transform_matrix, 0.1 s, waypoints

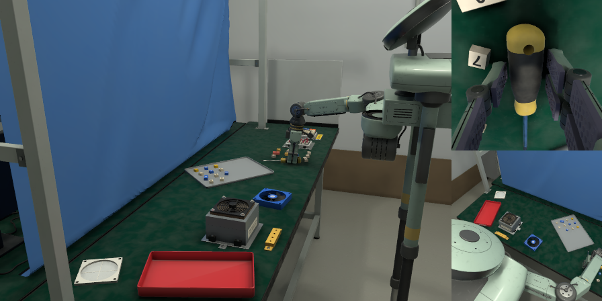R 611 -467 27, 10 2 -99, -18 98 0, 39. Base. Camera 257 1463 712, 32 -89 -31, -94 -33 -2
matrix: -0.978 -0.183 0.101 0.611 -0.182 0.983 0.019 -0.467 -0.103 0.000 -0.995 0.027; gripper: 0.039
base: 0.000 0.000 0.000

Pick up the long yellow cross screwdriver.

matrix: -0.978 -0.183 0.101 0.611 -0.182 0.983 0.019 -0.467 -0.103 0.001 -0.995 0.020
